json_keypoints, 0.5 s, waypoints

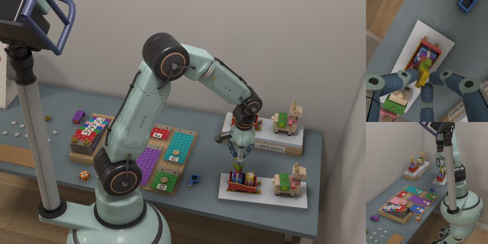R 250 -332 180, -4 1 -100, 99 11 -4, 14, tips 0 -22 146, 10 6 145, -9 6 146. Base. Camera -800 -402 1354, 69 18 -70, 25 -97 -1
{"arm": {"points": [255.0, -333.3, 300.1, 233.0, -333.8, 180.9, 266.6, -330.1, 179.5], "thumb": [0.0, -21.7, 145.7], "index": [10.5, 6.1, 145.4], "middle": [-9.4, 5.5, 145.6]}, "base": [0.0, 0.0, 0.000]}

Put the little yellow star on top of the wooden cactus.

{"arm": {"points": [255.0, -333.3, 300.1, 228.3, -334.4, 181.1, 271.4, -329.5, 179.3], "thumb": [0.0, -20.7, 146.4], "index": [16.4, 9.6, 146.5], "middle": [-16.5, 9.8, 146.5]}, "base": [0.0, 0.1, 0.000]}
